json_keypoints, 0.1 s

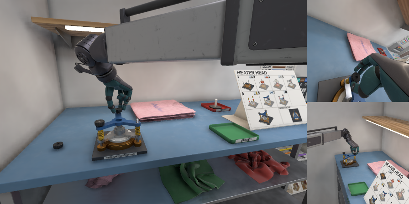R 615 458 119, -1 0 -100, 78 -63 -1, 30, tips 14 24 121, 24 69 123, 6 70 122, -8 29 67, -17 31 57. Base. Camera 72 425 291, 95 -18 -26, -18 -98 2
{"arm": {"points": [616.2, 458.2, 238.6, 595.1, 474.1, 118.9, 634.4, 442.4, 118.4], "thumb": [14.3, 24.2, 121.3], "index": [24.0, 69.4, 122.8], "middle": [5.7, 70.0, 122.4], "ring": [-7.8, 28.6, 66.6], "little": [-17.0, 31.2, 57.1]}, "base": [0.0, 0.0, 0.000]}

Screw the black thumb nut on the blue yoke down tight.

{"arm": {"points": [615.1, 457.6, 239.4, 588.7, 462.3, 119.6, 639.8, 453.4, 119.3], "thumb": [14.4, 24.4, 121.0], "index": [24.0, 71.2, 122.8], "middle": [5.7, 70.2, 122.3], "ring": [-8.7, 29.4, 70.6], "little": [-18.0, 31.2, 67.1]}, "base": [-0.1, 0.0, 0.000]}
